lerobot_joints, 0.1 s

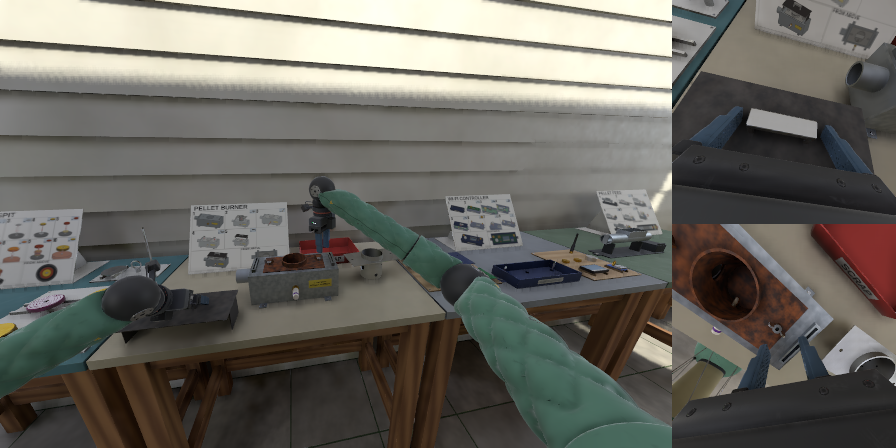R joints 80 25 -57 81 -106 116 -4, 900 -112 168, 0 0 -100, 81 -59 0, 40. L joints 54 61 -50 127 -142 77 57, 771 313 81, 77 0 -64, -1 -100 0, 110. Torso joints 572. Base. Camera 155 -15 496, 93 -18 -31, -19 -98 0
{"right_j1.pos": 79.8, "right_j2.pos": 24.5, "right_j3.pos": -57.1, "right_j4.pos": 81.0, "right_j5.pos": -105.6, "right_j6.pos": 115.7, "right_j7.pos": -3.7, "right_grip.pos": 37, "left_j1.pos": 53.7, "left_j2.pos": 61.1, "left_j3.pos": -49.9, "left_j4.pos": 126.6, "left_j5.pos": -141.6, "left_j6.pos": 77.0, "left_j7.pos": 56.7, "left_grip.pos": 100, "t1.pos": 572.5, "forward.pos": 0.0, "left.pos": 0.0, "turn_left.pos": 0.0}

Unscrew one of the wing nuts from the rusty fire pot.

{"right_j1.pos": 80.0, "right_j2.pos": 24.6, "right_j3.pos": -57.4, "right_j4.pos": 81.0, "right_j5.pos": -105.4, "right_j6.pos": 115.5, "right_j7.pos": -3.6, "right_grip.pos": 37, "left_j1.pos": 53.8, "left_j2.pos": 61.2, "left_j3.pos": -49.8, "left_j4.pos": 126.7, "left_j5.pos": -141.5, "left_j6.pos": 77.2, "left_j7.pos": 56.7, "left_grip.pos": 100, "t1.pos": 572.7, "forward.pos": 0.0, "left.pos": 0.0, "turn_left.pos": 0.0}
